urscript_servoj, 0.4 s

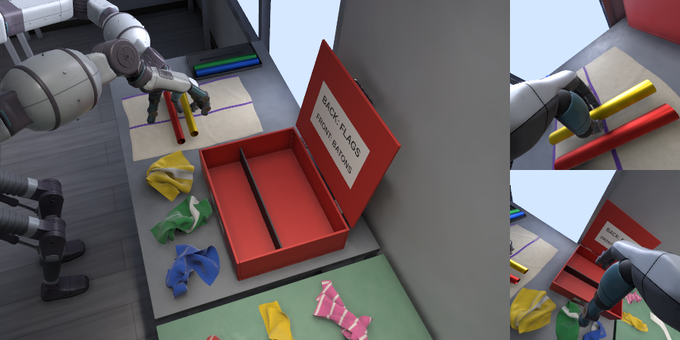R joints 14 124 25 119 -86 53 -130, 665 -335 405, 0 0 -100, 100 0 0, 119, tips 21 -14 152, 30 130 154, 6 130 155. L joints 105 38 -90 108 43 -75 76, 744 57 48, -6 1 -100, -100 1 6, 27, tips 22 -31 153, 30 -78 155, 6 -80 154. Torso joints 407. Base. Camera 584 -1239 1254, 20 59 -78, 95 -32 0
servoj([0.2403, 2.1583, 0.4364, 2.0715, -1.5090, 0.9172, -2.2754]) # right
rq_move(0) # right
set_thumb([0.021, -0.014, 0.152]) # right
set_index([0.030, 0.130, 0.154]) # right
set_middle([0.006, 0.130, 0.155]) # right
servoj([1.8263, 0.6664, -1.5722, 1.8878, 0.7512, -1.3131, 1.3267]) # left
rq_move(196) # left
set_thumb([0.022, -0.031, 0.153]) # left
set_index([0.030, -0.078, 0.155]) # left
set_middle([0.006, -0.080, 0.154]) # left
set_torso([0.407])
set_base([0.000, 0.000, 0.0000])

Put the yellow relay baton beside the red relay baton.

servoj([1.8124, 0.6643, -1.5748, 1.8803, 0.7374, -1.3041, 1.3291]) # left
rq_move(228) # left
set_thumb([0.023, -0.043, 0.150]) # left
set_index([0.030, -0.069, 0.152]) # left
set_middle([0.006, -0.077, 0.153]) # left
set_base([0.000, 0.000, 0.0002])
